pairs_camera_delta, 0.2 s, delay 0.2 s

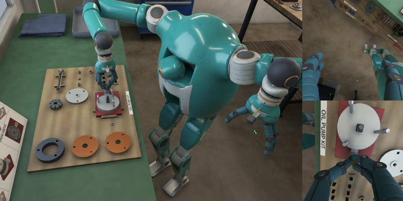R -209 -72 1115, -7 72 69, -91 23 -34, 1, tips 0 -11 145, 12 6 146, -12 7 146. L 299 102 727, -8 72 69, -66 -56 51, 126, tips 0 75 145, 12 -74 147, -12 -74 147. Base. Camera 822, 7 -72 -69

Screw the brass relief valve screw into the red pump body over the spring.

R: position x=+0 y=+1 z=-2 rotation rx=-3.6 ry=+36.5 rz=+34.6 grip=-1 thumb thumb_x=+0 thumb_y=+10 thumb_z=-4 index index_x=+0 index_y=-9 index_z=-4 middle middle_x=+0 middle_y=-10 middle_z=-4 | L: position x=+0 y=+0 z=+0 | base forward=+0 left=+0 turn_left=+0.0
